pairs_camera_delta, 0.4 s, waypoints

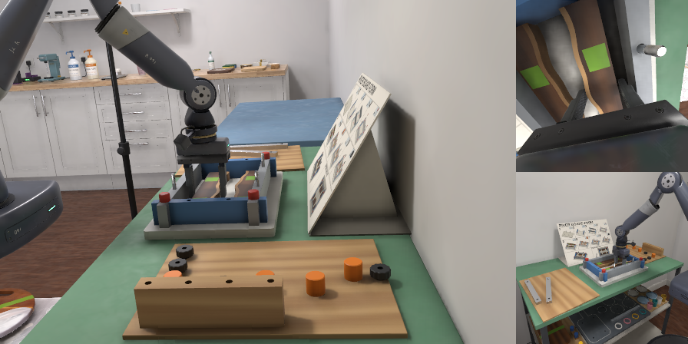R -114 45 1067, 7 96 28, -99 4 11, 61. Base. Camera 379, -7 -96 -28

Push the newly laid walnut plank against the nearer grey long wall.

position x=-2 y=-18 z=-5 rotation rx=+0.1 ry=-0.3 rz=+0.1 | base forward=+0 left=+0 turn_left=+0.0
